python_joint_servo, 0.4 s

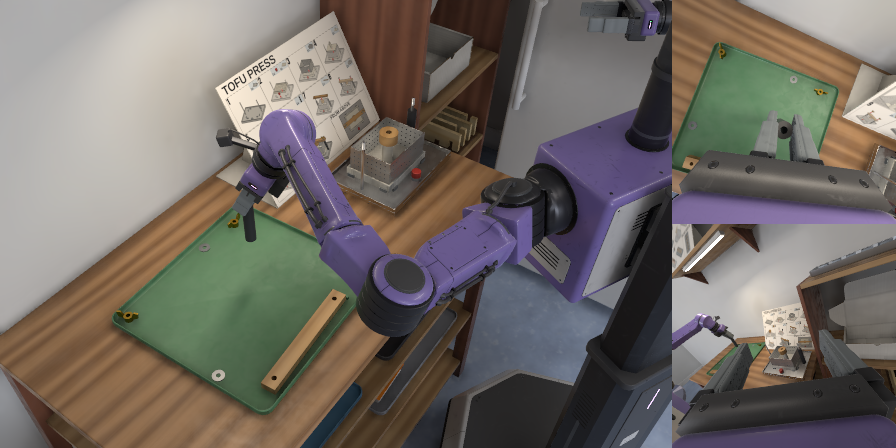R joints 146 112 63 142 115 44 -24, 404 -208 378, 60 80 -7, 78 -60 -18, 94. L joints 73 113 118 115 54 94 16, 397 587 206, 36 30 -88, 63 -78 -1, 21. Torso joints 700. Base. Camera -496 880 1055, 63 -34 -70, -47 -88 0
right.servo_j([2.552, 1.950, 1.093, 2.472, 2.002, 0.764, -0.414])
right.gripper.move(0.094)
left.servo_j([1.276, 1.965, 2.065, 2.005, 0.936, 1.640, 0.277])
left.gripper.move(0.021)
torso.move(0.700)
base.move(0.000, 0.000, 0.000)

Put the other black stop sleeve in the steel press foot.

right.servo_j([2.552, 1.950, 1.092, 2.472, 2.002, 0.764, -0.415])
left.servo_j([1.278, 1.745, 2.214, 2.111, 0.800, 1.899, 0.304])
left.gripper.move(0.000)
